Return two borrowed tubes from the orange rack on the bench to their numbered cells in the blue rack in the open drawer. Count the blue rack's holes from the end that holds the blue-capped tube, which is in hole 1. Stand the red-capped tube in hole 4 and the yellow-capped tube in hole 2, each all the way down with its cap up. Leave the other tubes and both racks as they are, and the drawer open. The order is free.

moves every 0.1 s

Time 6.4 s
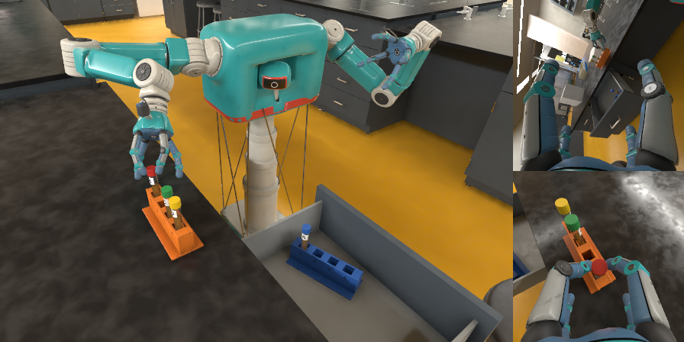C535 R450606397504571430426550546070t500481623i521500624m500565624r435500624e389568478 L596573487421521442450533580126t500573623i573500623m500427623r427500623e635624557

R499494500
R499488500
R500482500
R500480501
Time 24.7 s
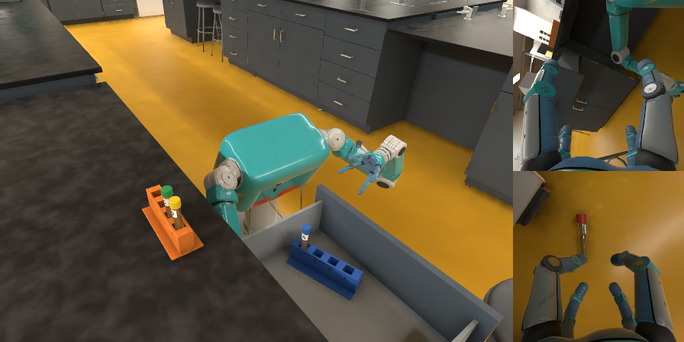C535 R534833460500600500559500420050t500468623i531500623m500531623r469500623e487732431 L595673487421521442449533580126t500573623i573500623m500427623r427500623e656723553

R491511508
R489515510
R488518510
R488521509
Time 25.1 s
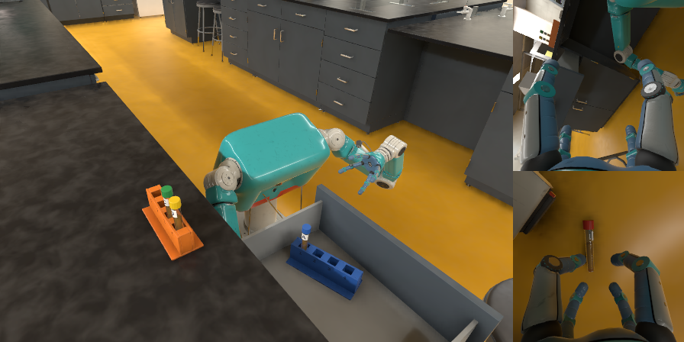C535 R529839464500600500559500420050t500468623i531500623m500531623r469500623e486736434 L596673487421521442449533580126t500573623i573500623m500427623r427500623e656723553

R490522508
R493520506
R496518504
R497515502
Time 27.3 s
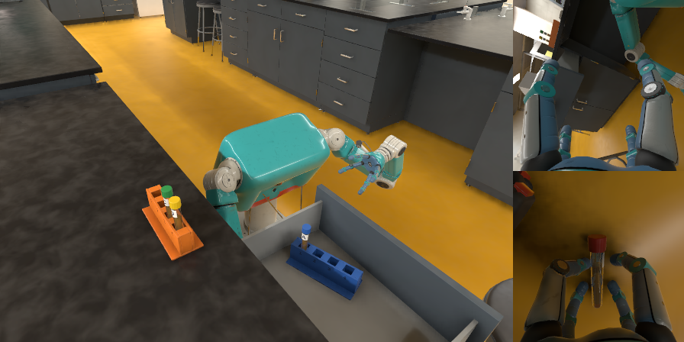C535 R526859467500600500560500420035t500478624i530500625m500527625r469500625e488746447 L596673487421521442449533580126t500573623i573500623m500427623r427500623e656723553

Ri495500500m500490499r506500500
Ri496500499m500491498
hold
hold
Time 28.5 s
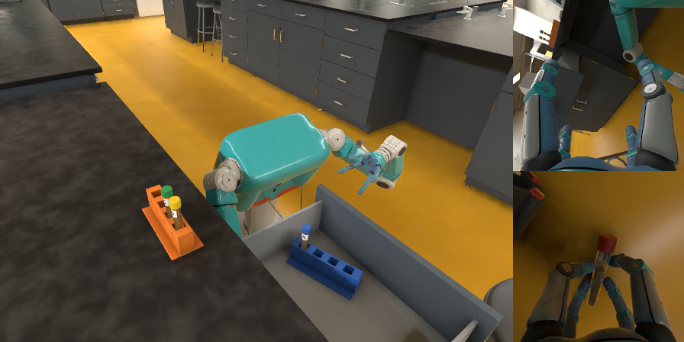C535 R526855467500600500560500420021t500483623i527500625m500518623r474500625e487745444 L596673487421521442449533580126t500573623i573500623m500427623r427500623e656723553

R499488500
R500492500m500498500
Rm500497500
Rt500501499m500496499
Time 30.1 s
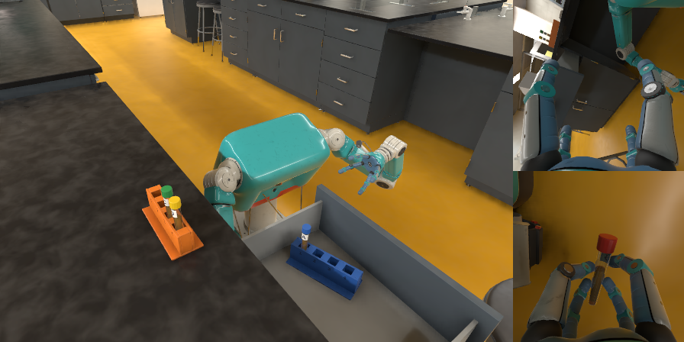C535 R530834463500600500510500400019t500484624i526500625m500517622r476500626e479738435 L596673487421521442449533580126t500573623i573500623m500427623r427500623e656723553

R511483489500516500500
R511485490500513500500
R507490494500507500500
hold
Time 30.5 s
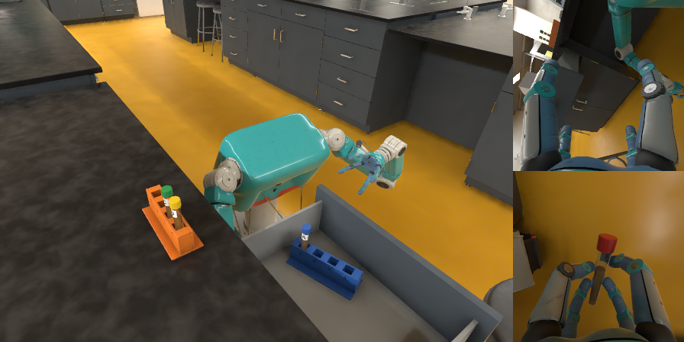C535 R534829459500600500491500400019t500484624i526500625m500517622r476500626e479737434 L596673487421521442449533580126t500573623i573500623m500427623r427500623e656723553

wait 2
R500498500 L499498501
R501495500e501497501 L499495501e499497501
R501492499499501500500e500492502 L499491501e499492502
R501488499e500489503 L499488501499500499500e498489503
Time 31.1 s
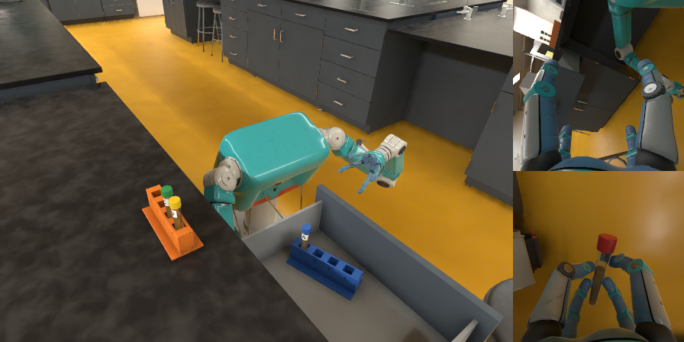C535 R535827458500600499491499400019t500484624i526500625m500517622r476500626e479735434 L595671487421521442449533580126t500573623i573500623m500427623r427500623e656721553

R500486500e500485503 L499486501e497487504
R500483500e500481504 L499483501e496484504
R500479499e499478504 L500479501e496480505
R500477499500499499500e499476504 L500476501e496478504
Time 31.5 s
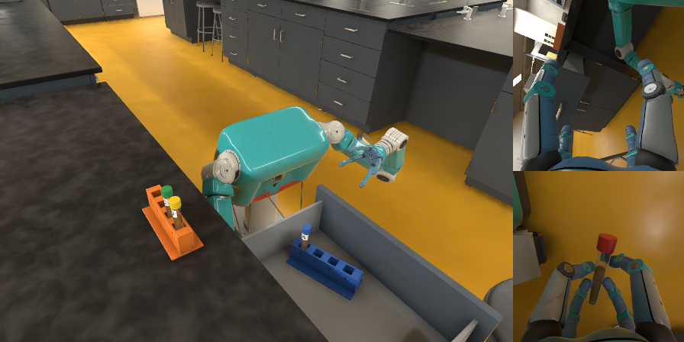C535 R535821458500600499490499400019t500484624i526500625m500517622r476500626e479727435 L595665487422521442450534580126t500573623i573500623m500427623r427500623e655714555

R500474500e499474503 L499474501e497476503
R500472501500500500500e499474502 L499472501e498474502
R500475500e500476504 L499475501e497477503
R500477500e500477505 L499477501e496478504
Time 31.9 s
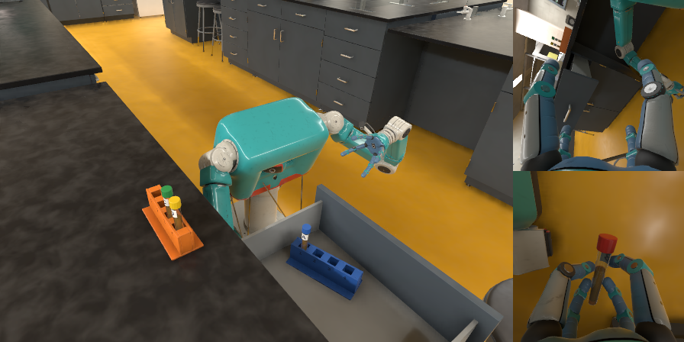C535 R535810458500600499491499400019t500484624i526500625m500517622r476500626e478715436 L595654488422521442450534580126t500573623i573500623m500427623r427500623e653702556

R500478500e500477505 L500478501e496479505
R500478500e501477505 L500479501e496479505
R500478500e500477505 L500479500e496479504
R500478501e500477504 L500478500499500500500e496478504
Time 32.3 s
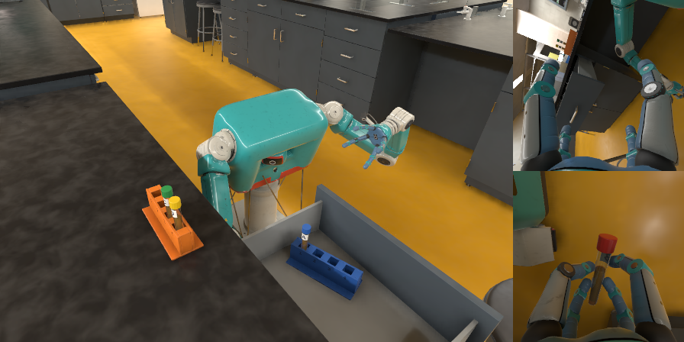C535 R535801457500600499491499400019t500484624i526500625m500517622r476500626e478705439 L595645488421521442450534580126t500573623i573500623m500427623r427500623e652693557

R500478501e500477504 L499477501e497478503
R500478500e500478504 L499478501e496479503
R499479500e500478505 L499480501e496480503
R499478501e500478504 L500479501e497479503
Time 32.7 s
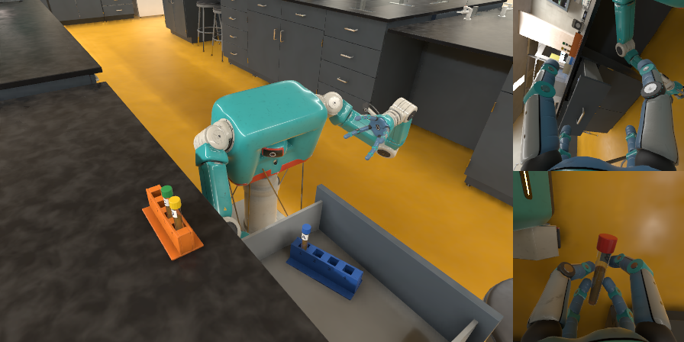C535 R535790458500600499491499400019t500484624i526500625m500517622r476500626e479695440 L595635488421520442450534579126t500573623i573500623m500427623r427500623e650683559

R500480500e501479505 L500480501e497479503
R500481500e501479505 L500480500e497480503
R500478501e500478504 L500478500e497478502
R499478501e500478504 L499478501e497478503
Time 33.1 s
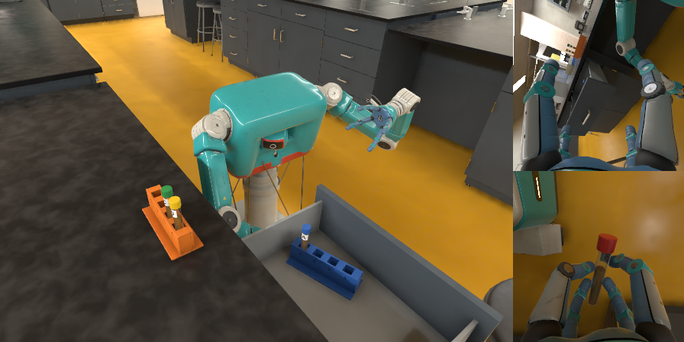C535 R535782458500600499491499400019t500484624i526500625m500517622r476500626e479686442 L595626487421520442450534579126t500573623i573500623m500427623r427500623e649674560

R499479500e500478505 L499479501e497479503
R500479500e500479505 L500480500e497479503
R500479501e501479504 L500480500e497479503
R500479501e501479504 L499479501e497479502
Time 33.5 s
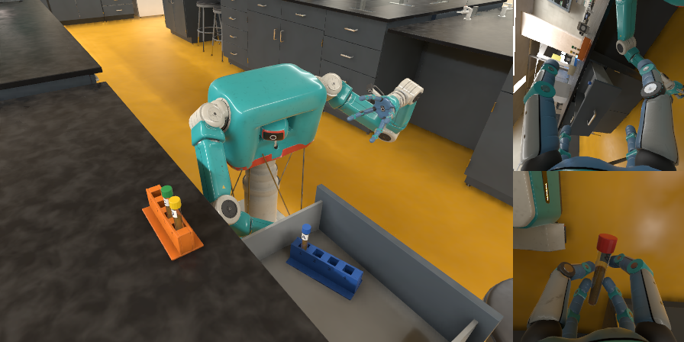C535 R535773458500600499491499400019t500484624i526500625m500517622r476500626e479676444 L595618487421520442450534579126t500573623i573500623m500427623r427500623e648665561

R499478501e500478503 L499477501e498478502
R499478501e500478503 L500478501e498478502
R500479500e500479504 L500480501e497480503
R500480500e501480505 L500481501e497480503
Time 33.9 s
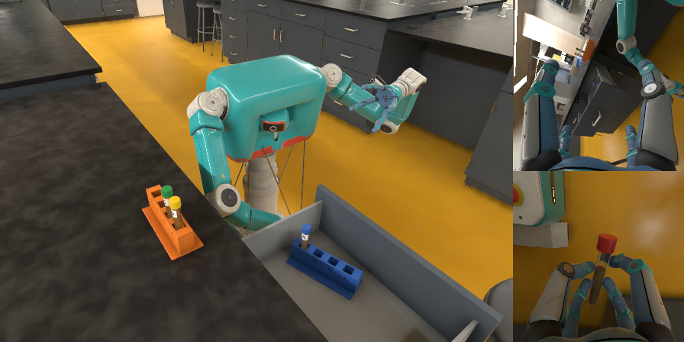C535 R535765458500600499491499400019t500484624i526500625m500517622r476500626e479667445 L595610487421520442450534579126t500573623i573500623m500427623r427500623e647655562

R500479501e501479504 L499479500500500500500e498479502
R499479501e501479504 L499479500e498479502
R499479500e500479504 L500479501e498479502
R500478501e500479504 L500478501e498479502
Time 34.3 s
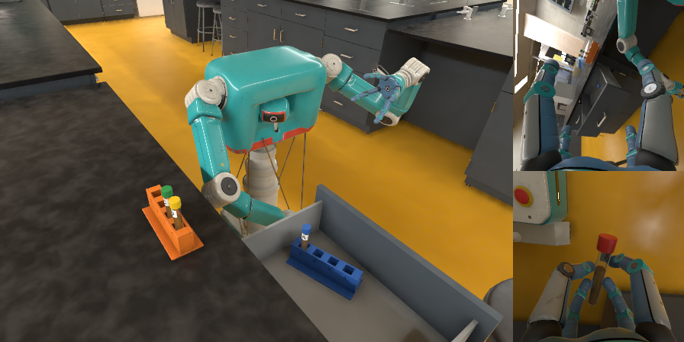C535 R535756458500600499491499400019t500484624i526500625m500517622r476500626e479657447 L595600487421520442450534580126t500573623i573500623m500427623r427500623e646646563

R500479501e501479504 L499479501e498479502
R499478501e501478503 L499479500e498478502
R499477501e500477502 L500477500e499477502
R500478501e501478503 L500477501501500500500e499478501
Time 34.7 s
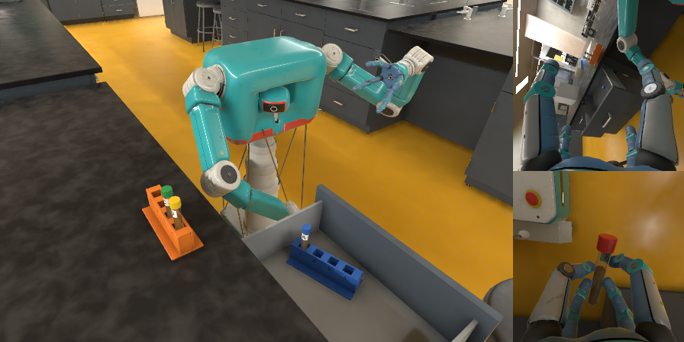C535 R535746458500600499491499400019t500484624i526500625m500517622r476500626e479647448 L595591487421520442450534580126t500573623i573500623m500427623r427500623e645636564

R500479500e501480503 L500479501e498479502
R500479500e501479503 L499480501e498480502
R499479501e501479503 L499479501e498480502
R499478501e501479503 L500479500e499479502
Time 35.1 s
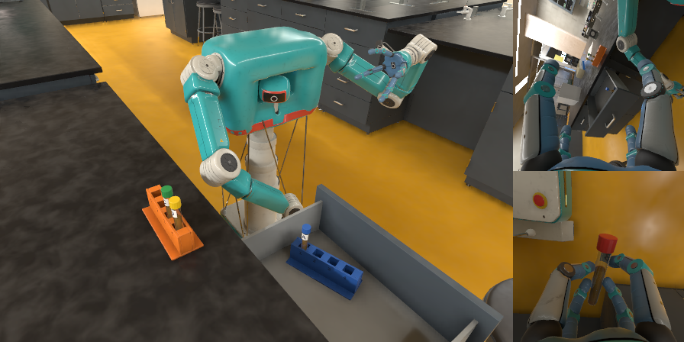C535 R535738458500600499491499400019t500484624i526500625m500517622r476500626e480638449 L595582487421521442450533580126t500573623i573500623m500427623r427500623e644627565

R499479501e501480503 L500480500e499479503
R499483501501500501500e502481505 L500482501e498482504
R499486501e503484505 L499485501e498485504
R500489500500500500500e501488503 L499489500e499489503
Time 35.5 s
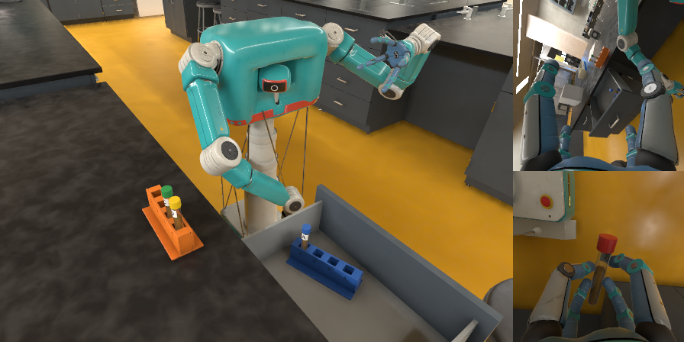C535 R534731459499600500491500400019t500484624i526500625m500517622r476500626e480630451 L595575487421521442450533580126t500573623i573500623m500427623r427500623e643619566

R500492501e500493501 L500492500e500493502
Re500496499 Le501497501
hold
hold
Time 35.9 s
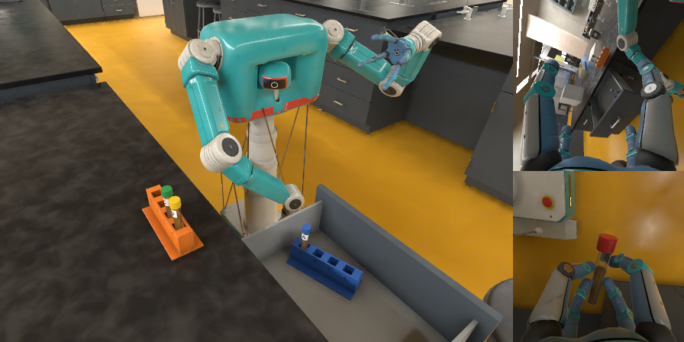C535 R534729459500600500491500400019t500484624i526500625m500517622r476500626e481628451 L596574487421521442450533580126t500573623i573500623m500427623r427500623e644617566

hold
R500497500
hold
R504493501500501499500
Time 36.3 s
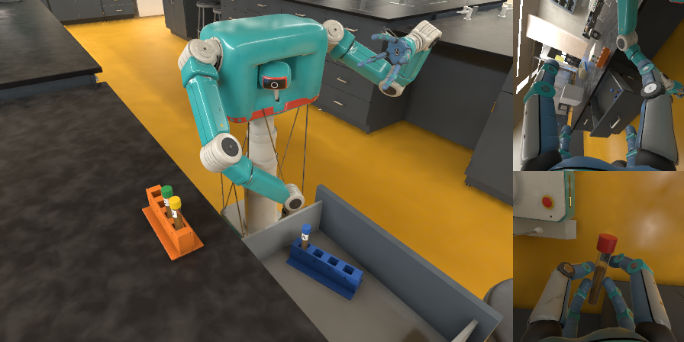C535 R535729459500600500491500400019t500484624i526500625m500517622r476500626e481628451 L596573487421521442450533580126t500573623i573500623m500427623r427500623e644616566

R510485502500503498500 L499498501500500501500
R517477503501505497500
R521472503501507496500 L499499501500500500500
R524466503501508495500
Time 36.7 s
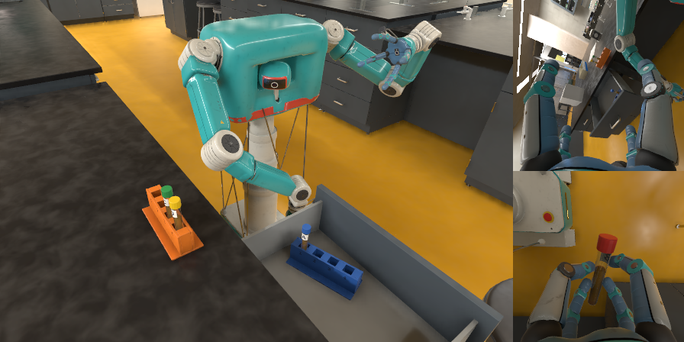C535 R543719460505600501482502402019t500484624i526500625m500517622r476500626e482624449 L595573487421521442450533580126t500573623i573500623m500427623r427500623e643617566

R526460503501509494500 L500498501
R527455503501510494500 L500498501
R527453503502510493500
R525452501502510493500
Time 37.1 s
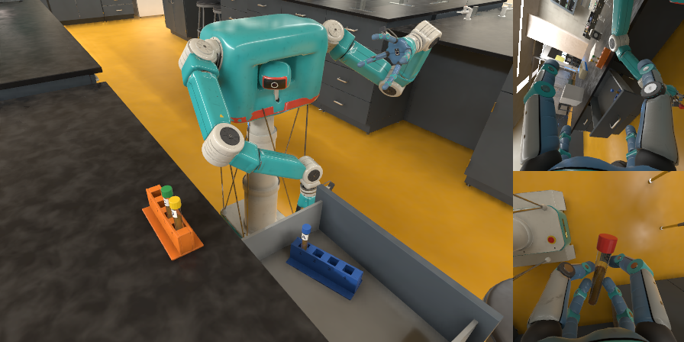C535 R555699460515599501468506405019t500484624i526500625m500517622r476500626e483617444 L596573487421521442450533580126t500573623i573500623m500427623r427500623e644617566

R523450500501510494500
R520448500501510494500
R518447499501510493500
R515447497502510493500
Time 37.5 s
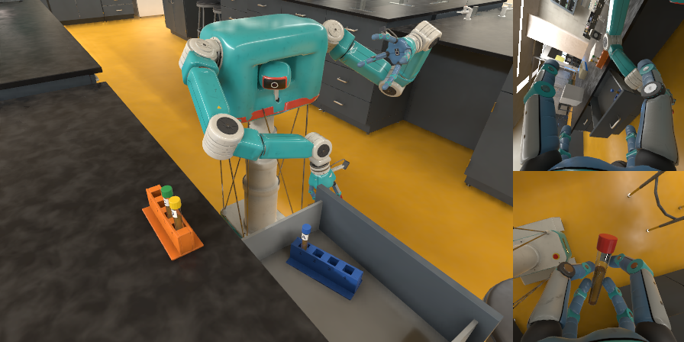C535 R564677460525597500455512412019t500484624i526500625m500517622r476500626e484608440 L596573487421521442450533580126t500573623i573500623m500427623r427500623e644617566

R512446496502511493500
R509445495501511493500
R505445493501510494500
R501446491502510494500
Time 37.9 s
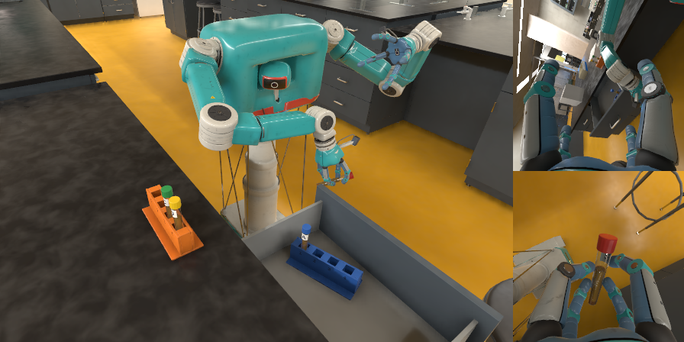C535 R568653457534594497442519420019t500484624i526500625m500517622r476500626e481599436 L596573487421521442450533580126t500573623i573500623m500427623r427500623e644617566

R497446490502510493500
R491447488501510493500
R487447486501510494500
R482450485501510494500
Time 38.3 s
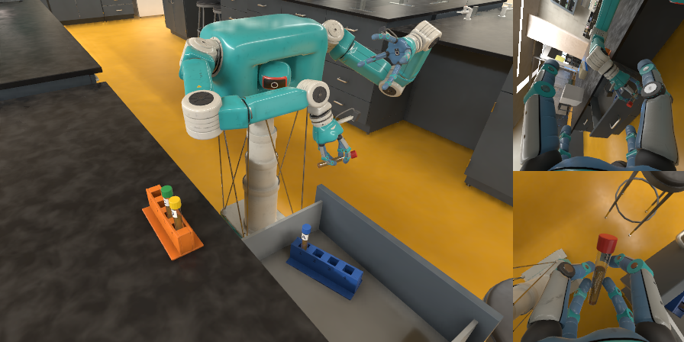C535 R564630451543590493433526431019t500484624i526500625m500517622r476500626e474589432 L596573487421521442450533580126t500573623i573500623m500427623r427500623e644617566

R477453483501510493500
R471457481502511493500
R467460480502511494500
R463464479501510494500
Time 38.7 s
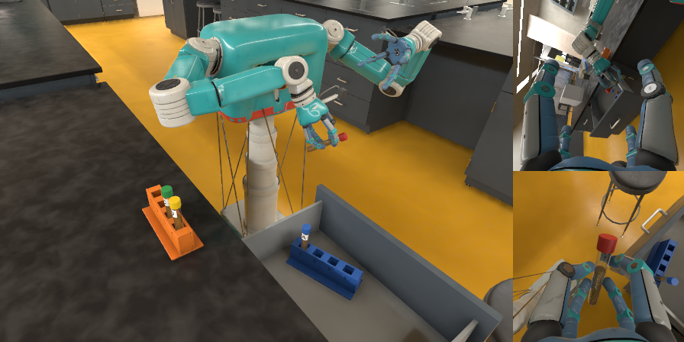C535 R551612442550586487426535443019t500484624i526500625m500517622r476500626e458580431 L596573487421521442450533580126t500573623i573500623m500427623r427500623e644617566

R460469479501509494500
R457473478501507494500
R455477478500505495500
R453481478498503495500
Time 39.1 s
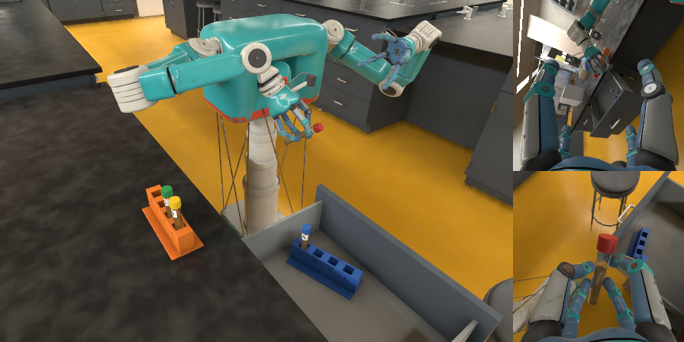C535 R532602432556581482424542450019t500484624i526500625m500517622r476500626e434574435 L596573487421521442450533580126t500573623i573500623m500427623r427500623e644617566

R452484478498502495500
R451487478498502495500
R451489478498502495500
R450492478498502496500
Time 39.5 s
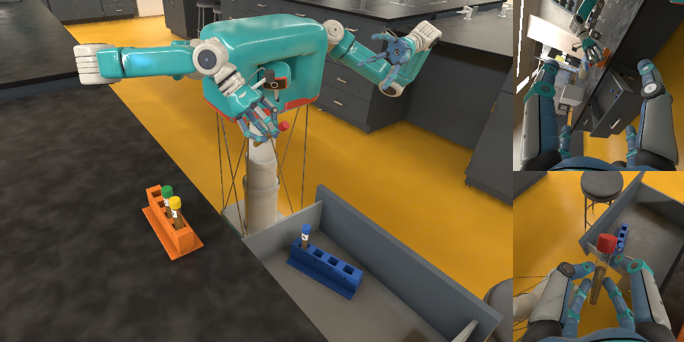C535 R510597422561576478426546451019t500484624i526500625m500517622r476500626e411564451 L595573487421521442450533580126t500573623i573500623m500427623r427500623e644617566

R450494478499502496500
R450495479499502495500
R449495478498502495500e487460544
R449496478497503496500e491474536
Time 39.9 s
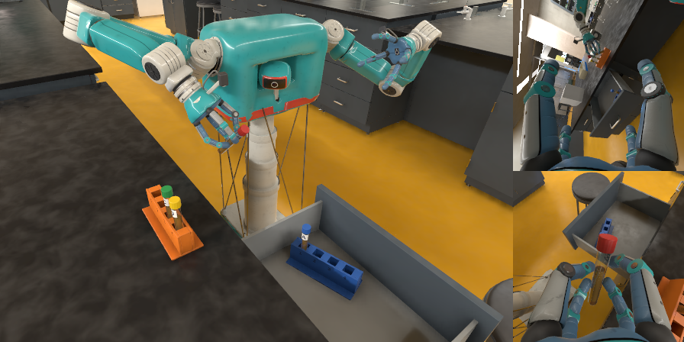C535 R488595412566571474427550453019t500484624i526500625m500517622r476500626e400546472 L596573487421521442450533580126t500573623i573500623m500427623r427500623e643617566

R449497478497502495500
R450497479498502495500
R452496481498502496500
R458496484498501497500
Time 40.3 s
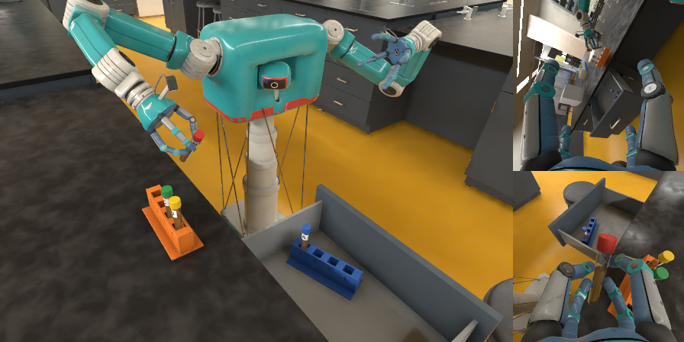C535 R467594403569565469429553454019t500484624i526500625m500517622r476500626e397543482 L595573487421521442450533580126t500573623i573500623m500427623r427500623e644617566

R464495485499501497500
R470494487499501497500
R476493490499501498500
R484494494499501499500
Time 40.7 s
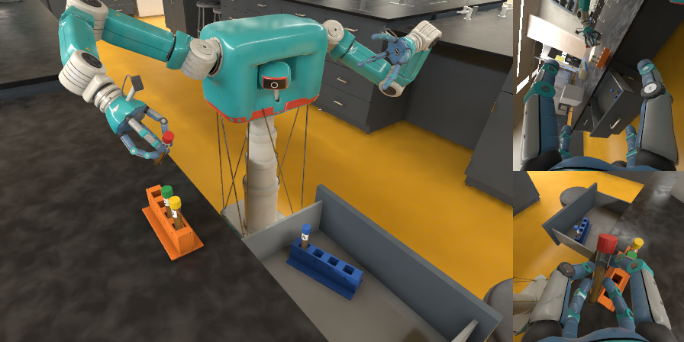C535 R455592398571562467430555454019t500484624i526500625m500517622r476500626e396544483 L595573487421521442450533580126t500573623i573500623m500427623r427500623e644617566

hold
hold
R500499500499501500500
R498498498496506498500
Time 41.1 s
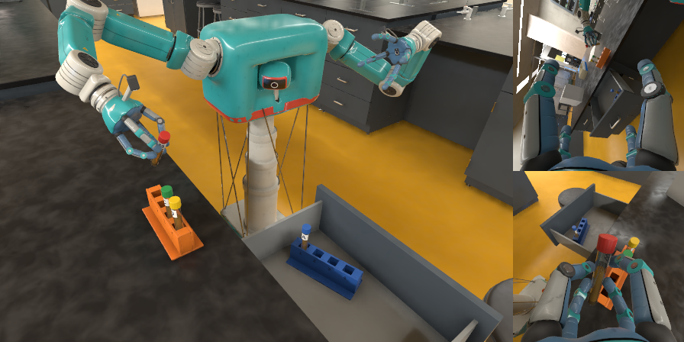C535 R454591397571561465430555455019t500484624i526500625m500517622r476500626e395544484 L596573487421521442450533580126t500573623i573500623m500427623r427500623e644617566

R497496496493512496500
R497497496491514496500
R497498497490515497500
R497499498490515496500
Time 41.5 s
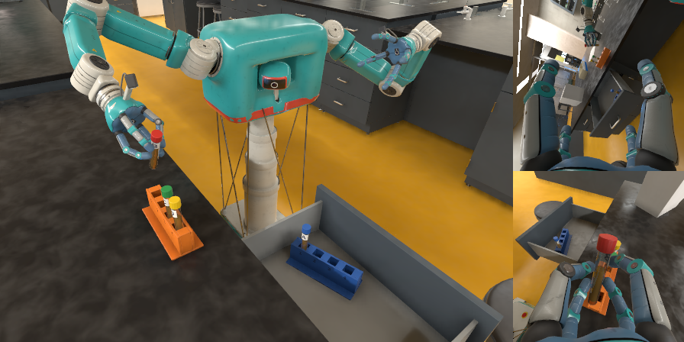C535 R453591395564551442424553463019t500484624i526500625m500517622r476500626e394543490 L595573487421521442450533580126t500573623i573500623m500427623r427500623e644617566

R498500499490515496500
R498500499490515496500
R497501500491515496500
R497503500491515497500
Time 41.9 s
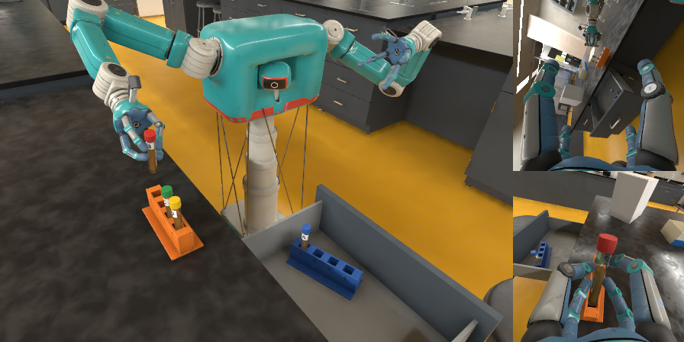C535 R451591394551538423420553473019t500484624i526500625m500517622r476500626e392545495 L595573487421521442450533580126t500573623i573500623m500427623r427500623e644617566

R498504501490514497500
R499505502490514496500
R499505502490515496500
R499506502490515497500
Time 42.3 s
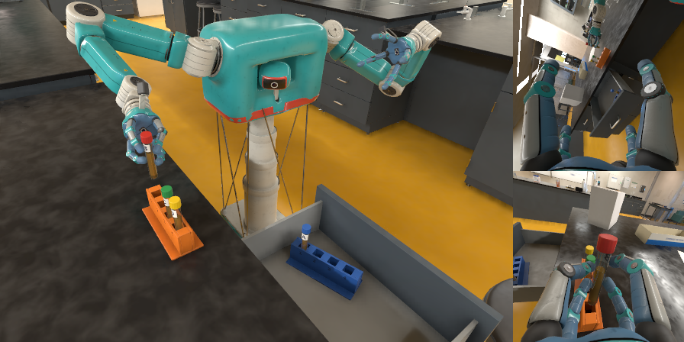C535 R450594394534523409418554483019t500484624i526500625m500517622r476500626e389551494 L595573487421521442450533580126t500573623i573500623m500427623r427500623e644617566

R499507502491514497500
R499510502493512497500
R500512501494509498500
R500511501
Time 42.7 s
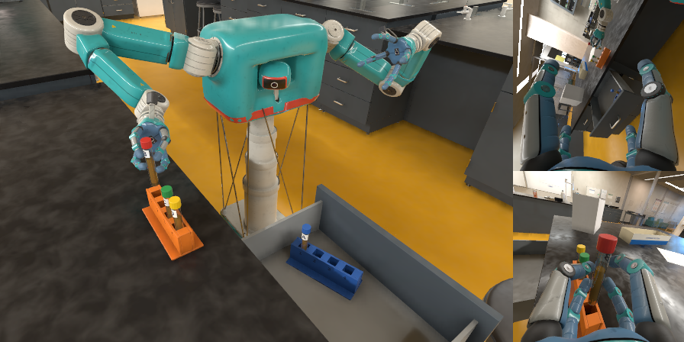C535 R450598395520512403418556490019t500484624i526500625m500517622r476500626e391554486 L595573487421521442450533580126t500573623i573500623m500427623r427500623e644617566

R499509500
R499505500
hold
hold
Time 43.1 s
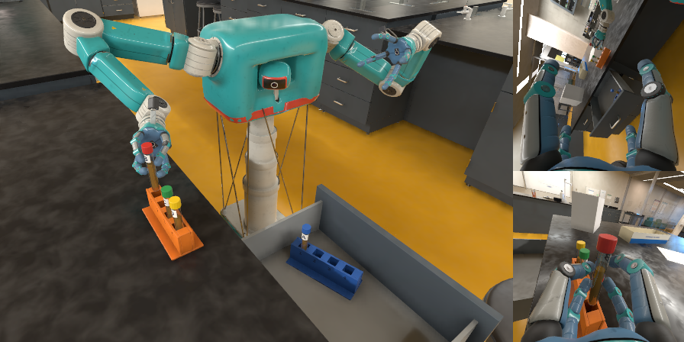C535 R450601395520512403417556490019t500484624i526500625m500517622r476500626e391554483 L595573487421521442450533580126t500573623i573500623m500427623r427500623e644617566

hold
R499501501499500499500
R500505502
R500508501499501499500
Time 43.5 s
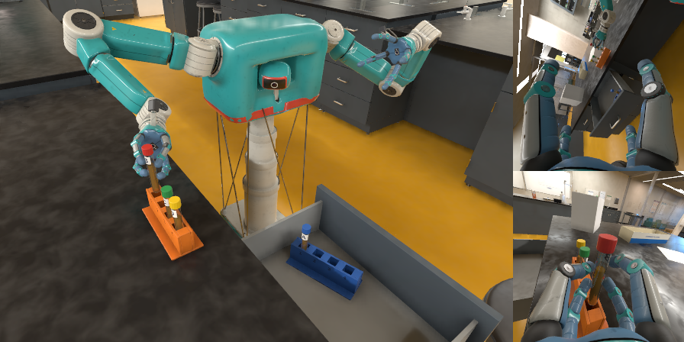C535 R450602395520511403418556490019t500484624i526500625m500517622r476500626e392554482 L595573487421521442450533580126t500573623i573500623m500427623r427500623e644617566

R500509501
R500511501499500500500
R499511501
R500511501
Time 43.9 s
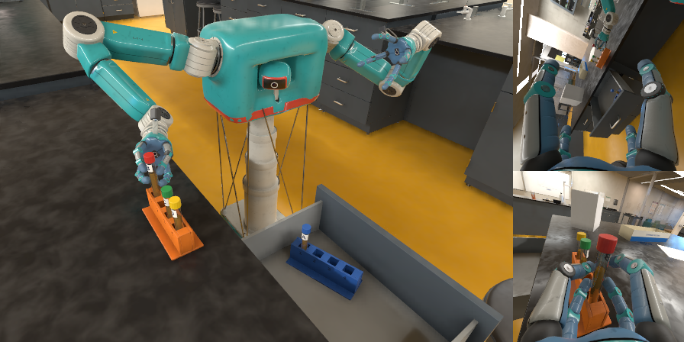C535 R450607395519509402418557489019t500484624i526500625m500517622r476500626e393555478 L595573487421521442450533580126t500573623i573500623m500427623r427500623e644617566

R500510500
R500508500
R500506501
R499503501
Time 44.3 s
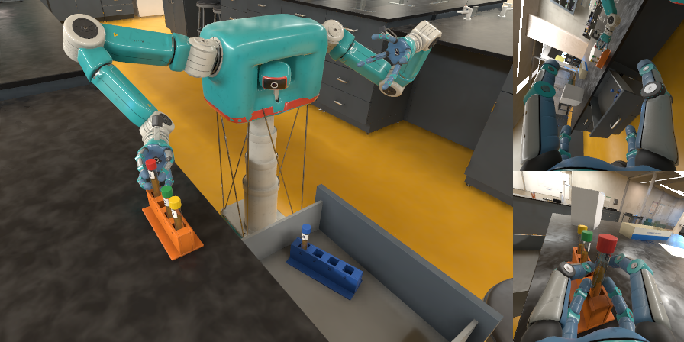C535 R450611395519509402418556489019t500484624i526500625m500517622r476500626e395556474 L595573487421521442450533580126t500573623i573500623m500427623r427500623e644617566

hold
hold
Rt500490500i510500500m500508500r498500500
Rt500490498m500507499r496500500
Rt500491497i511500500m500507499r495500500
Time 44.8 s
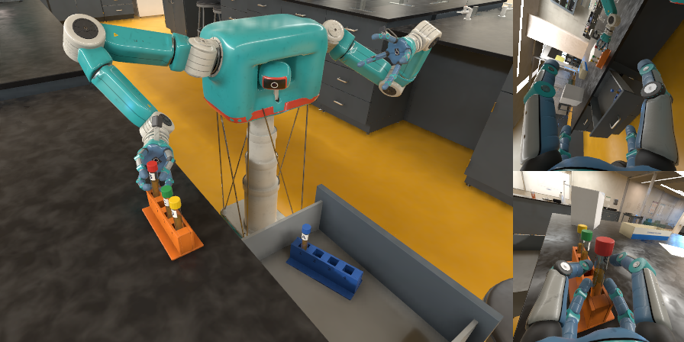C535 R450611395519509402418557489030t500478624i532500625m500521622r476500626e395556474 L596573487421521442450533580126t500573623i573500623m500427623r427500623e644617566

Rt500489499i508500500m500508499r493500500
R500499500t500493501i504500500m500508500r493500501
Rm500506501r493500502
Rt500499501r495500502
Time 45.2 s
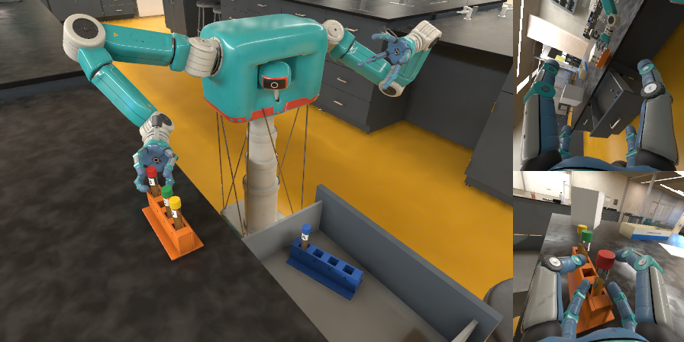C535 R450611395519509402418557489046t500469623i538500625m500528621r473500625e395556474 L596573487421521442450533580126t500573623i573500623m500427623r427500623e644617566

Rt500501501r498500502
Rr500500501
Rr502500501
Rr504500500
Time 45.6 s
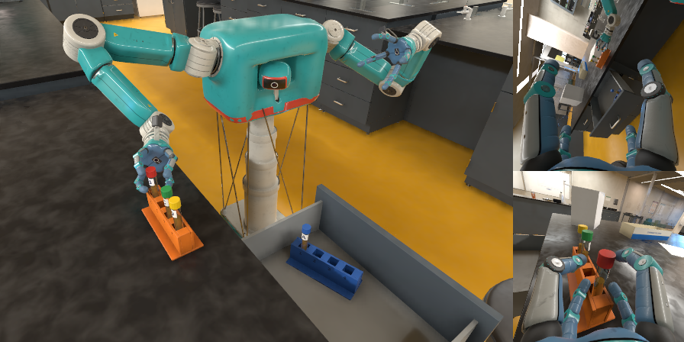C535 R450611395519510402418557489047t500469624i539500625m500530622r474500627e395556474 L596573487421521442450533580126t500573623i573500623m500427623r427500623e644617566

Rr505500499
hold
R499496504t500499499i493500498m500502501r492500496
R497490512500499500500
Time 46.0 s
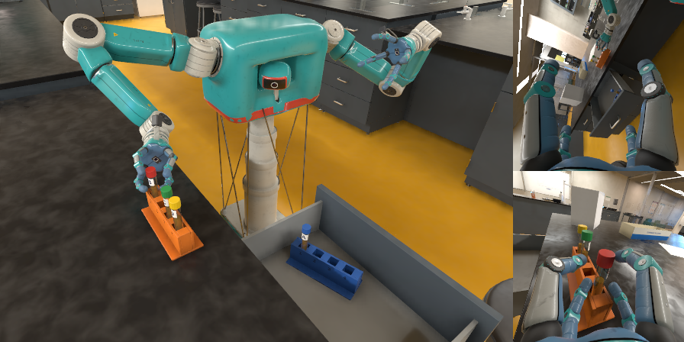C535 R450611395519510402418556489048t500469624i538500625m500530622r477500626e395556475 L595573487421521442450533580126t500573623i573500623m500427623r427500623e644617566

R495485515503497501500e487496531
R493484512507492503500r495500499
R493486509510488504500i499500500
R494487507511486505500
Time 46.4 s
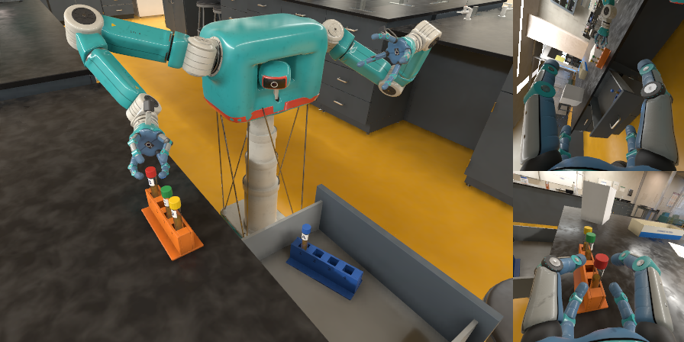C535 R447605401531522407417554485050t500468623i532500623m500532623r468500623e389553491 L595573487421521442450533580126t500573623i573500623m500427623r427500623e643616566

R495487505512486505500
R495488504512486505500
R495488503511486505500
R495488501511486505500
